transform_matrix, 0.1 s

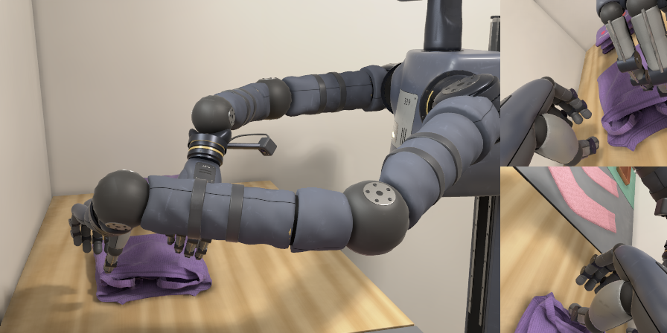R 525 269 886, 27 -2 -96, -7 100 -4, 26, tips 15 27 124, 21 67 125, 4 67 125, -12 67 121, -28 69 109. L 661 306 887, 24 -34 -91, -31 86 -40, 25, tips 15 -27 125, 21 -67 126, 4 -67 125, -13 -67 121, -27 -70 109. Base. Camera 447 1150 1226, -1 -97 -23, -100 2 -2
right matrix: -0.961 -0.074 0.266 0.525 -0.081 0.997 -0.016 0.269 -0.264 -0.037 -0.964 0.886; gripper: 0.026; thumb: 0.015 0.027 0.124; index: 0.021 0.067 0.125; middle: 0.004 0.067 0.125; ring: -0.012 0.067 0.121; little: -0.028 0.069 0.109
left matrix: -0.919 -0.310 0.244 0.661 -0.380 0.862 -0.337 0.306 -0.106 -0.402 -0.910 0.887; gripper: 0.025; thumb: 0.015 -0.027 0.125; index: 0.021 -0.067 0.126; middle: 0.004 -0.067 0.125; ring: -0.013 -0.067 0.121; little: -0.027 -0.070 0.109
base: 0.000 0.000 0.000

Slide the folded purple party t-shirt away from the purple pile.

right matrix: -0.961 -0.074 0.266 0.525 -0.082 0.997 -0.017 0.268 -0.264 -0.038 -0.964 0.887; index: 0.021 0.068 0.125; middle: 0.004 0.068 0.125; ring: -0.013 0.068 0.121
left matrix: -0.919 -0.313 0.238 0.662 -0.380 0.863 -0.332 0.306 -0.102 -0.395 -0.913 0.889; gripper: 0.026; ring: -0.012 -0.067 0.121
